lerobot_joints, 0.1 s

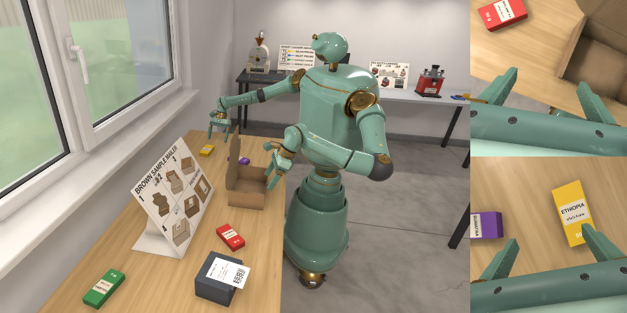R joints 42 56 -37 93 97 -84 -2, 535 -345 86, 27 30 -91, 73 -68 0, 95. L joints 57 58 -48 119 92 -99 61, 507 268 182, 38 -13 -92, -34 -94 0, 90. Torso joints 286. Base. Camera 964 1091 785, -31 -82 -48, -94 34 3
{"right_j1.pos": 42.1, "right_j2.pos": 56.1, "right_j3.pos": -36.6, "right_j4.pos": 92.9, "right_j5.pos": 96.9, "right_j6.pos": -84.0, "right_j7.pos": -2.4, "right_grip.pos": 86, "left_j1.pos": 57.1, "left_j2.pos": 58.4, "left_j3.pos": -48.4, "left_j4.pos": 118.7, "left_j5.pos": 91.8, "left_j6.pos": -99.4, "left_j7.pos": 60.8, "left_grip.pos": 82, "t1.pos": 286.2, "forward.pos": 0.0, "left.pos": 0.0, "turn_left.pos": 0.0}

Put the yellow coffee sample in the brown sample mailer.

{"right_j1.pos": 47.7, "right_j2.pos": 49.9, "right_j3.pos": -36.7, "right_j4.pos": 78.3, "right_j5.pos": 98.9, "right_j6.pos": -86.7, "right_j7.pos": -16.2, "right_grip.pos": 86, "left_j1.pos": 57.1, "left_j2.pos": 58.4, "left_j3.pos": -48.4, "left_j4.pos": 118.7, "left_j5.pos": 91.7, "left_j6.pos": -99.3, "left_j7.pos": 60.8, "left_grip.pos": 82, "t1.pos": 286.2, "forward.pos": 0.1, "left.pos": 0.2, "turn_left.pos": 0.0}
